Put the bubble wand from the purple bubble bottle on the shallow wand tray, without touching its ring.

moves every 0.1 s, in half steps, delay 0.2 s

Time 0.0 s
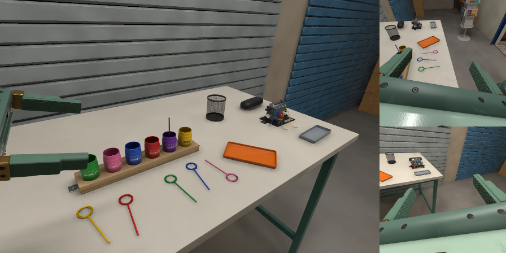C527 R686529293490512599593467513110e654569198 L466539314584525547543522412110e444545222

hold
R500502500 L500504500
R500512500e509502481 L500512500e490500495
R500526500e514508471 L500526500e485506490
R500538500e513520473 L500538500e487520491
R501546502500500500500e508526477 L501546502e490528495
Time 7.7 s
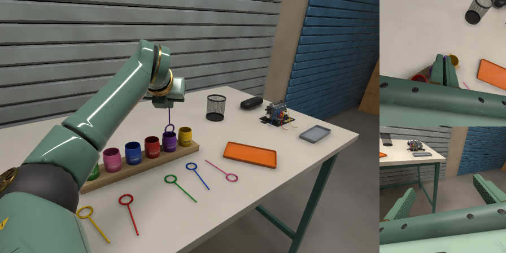C527 R687572293490512599593467513110e656597186 L488556395509567574599500488003e458551294

hold
hold
L519496501499496488500
L540494503494488473500
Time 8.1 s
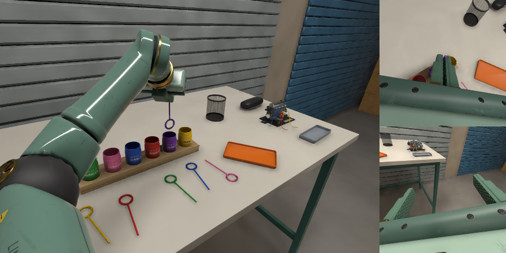C527 R687572293490512599593467513110e656597186 L489555395509567574599499489003e458550294

L568500503487480456500
L590504503481474443500e541508526
L605514503475468436500e550510527
L609522502470466434500e556518527
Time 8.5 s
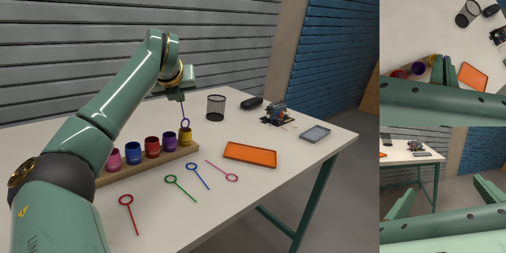C527 R687572293490512599593467513110e656597186 L504555396522569569593464506003e465551299

L611536501463464432500
L607546502460462435500
L601556502455462438500e562528519
L592566500452462443500e558526514
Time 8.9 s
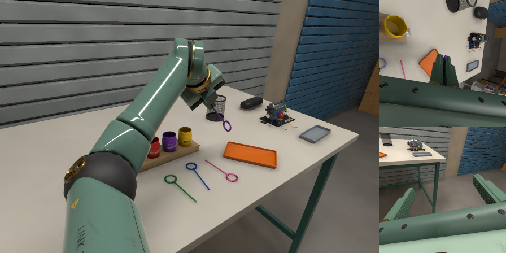C527 R687572293490512599593467513110e655597186 L528564397539571558560432542003e478556304

L577574499449462448500
L564580498449464452500
L545574497454468463500
L530566495461474472500
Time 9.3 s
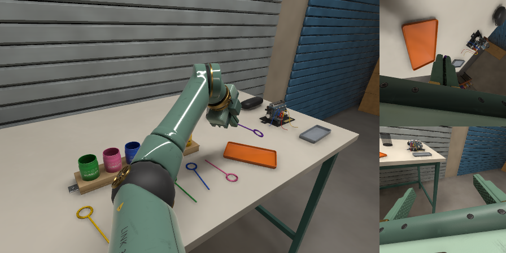C527 R687572293490512599593467513110e656597186 L542578397551572546522437574003e491562307

L513546496472482481500
L506532498482488489500
L502516499490494495500
hold
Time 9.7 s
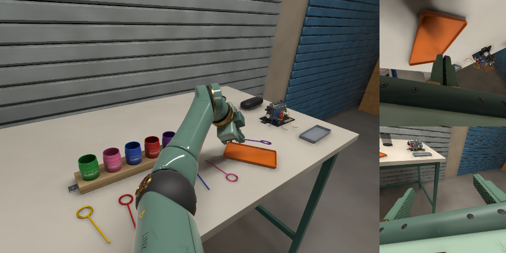C527 R687572293490512599593467513110e656597186 L546590396557573537500454589003e497565307

hold
hold
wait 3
L499496498
hold
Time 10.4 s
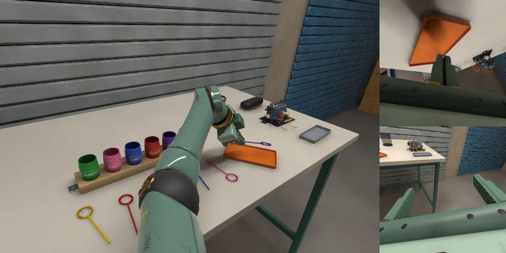C527 R687572293490512599593467513110e655597186 L546590396557573537500455589003e497565307

hold
hold
L498514501
L498528501
L498534499
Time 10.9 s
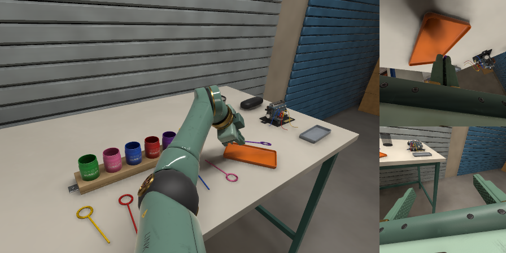C527 R687572293490512599593467513110e655597186 L546591396557573537500455589003e497565307

L498532499501498502500
L498526499
L500516500
L500508500
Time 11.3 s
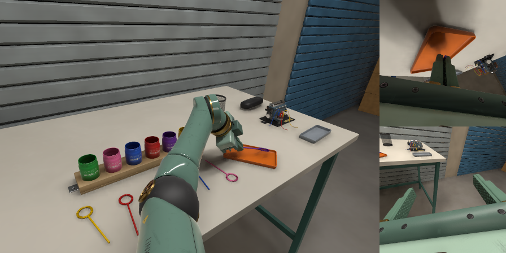C527 R687572293490512599593467513110e656597186 L546597396556574537500455589003e497568306

hold
hold
hold
L499498498500500500510
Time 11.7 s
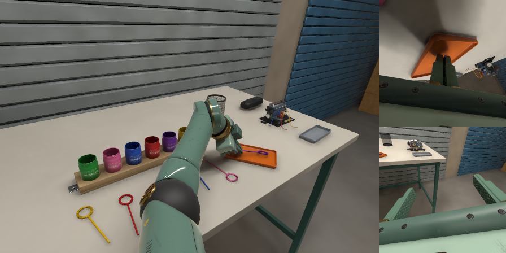C527 R687572293490512599593467513110e656597186 L546599396556574537500455589003e498568306

hold
hold
hold
L498490499500500500505
L494474495
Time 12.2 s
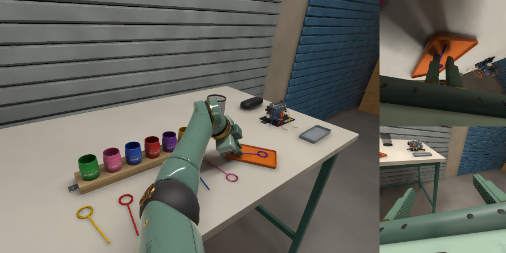C527 R687572293490512599593467513110e655597186 L546599396556574537500455589013e497568306

L487452491500502500516
L482434487
L476422482500500500515
L471420479
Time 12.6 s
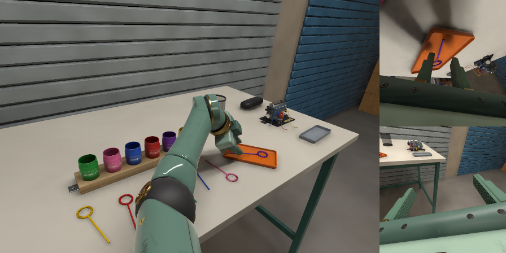C527 R687572293490512599593467513110e655597186 L544592395556574537500455589034e493566306

L469426480500500500516
L470436482e475480499
L475448484500500500515
L483462486
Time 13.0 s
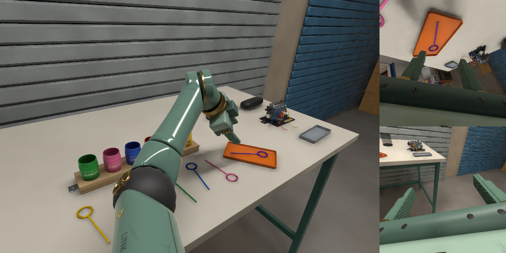C527 R687572293490512599593467513110e655597186 L537574391556574538500455589065e486561306

L489476491
hold
L499498498500502500500
hold
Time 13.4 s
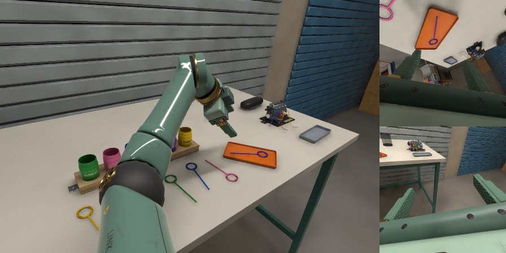C527 R687572293490512599593467513110e655597186 L534569389556574538500455589080e484559306

hold
hold
L500498500
hold
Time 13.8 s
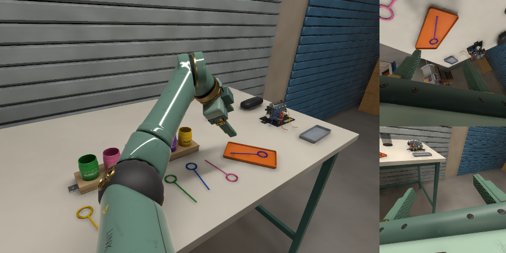C527 R687572293490512599593467513110e655597186 L534569389556574537500455589080e484559306

hold
hold
hold
hold
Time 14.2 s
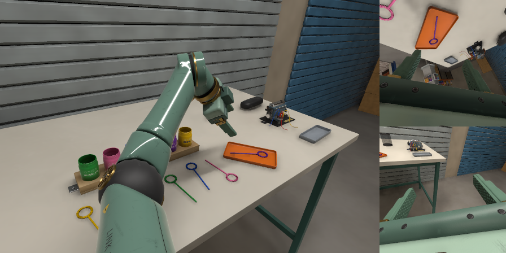C527 R687572293490512599593467513110e655597186 L534569389556574537500455589080e484559306

hold
hold
hold
hold
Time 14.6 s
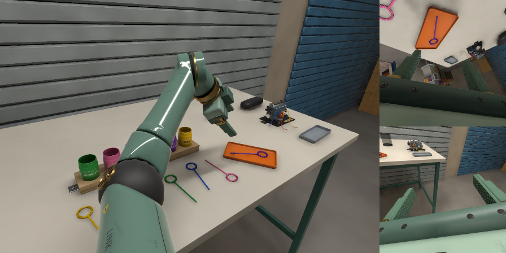C527 R687572293490512599593467513110e655597186 L534569389556574537500455589080e484559306

done
